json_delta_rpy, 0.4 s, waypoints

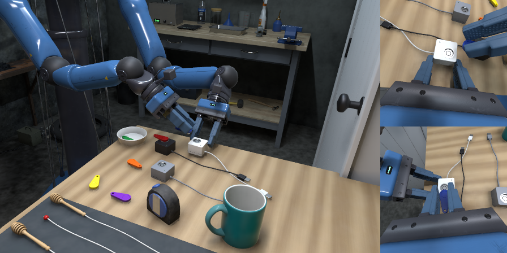R 663 219 80, 56 56 -61, 71 -70 0, 20. L 671 264 29, 47 -59 -66, -78 -62 0, 44. Camera 1348 -133 462, -79 41 -45, 44 90 5

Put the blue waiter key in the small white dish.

{"right": {"position": {"x": -53.7, "y": -62.1, "z": -1.9}, "rotation": {"roll": -1.4, "pitch": 1.4, "yaw": 1.5}, "grip": 0.11}, "left": {"position": {"x": 5.5, "y": 2.3, "z": -0.3}, "rotation": {"roll": 0.0, "pitch": 0.0, "yaw": -10.8}, "grip": 0.36}}
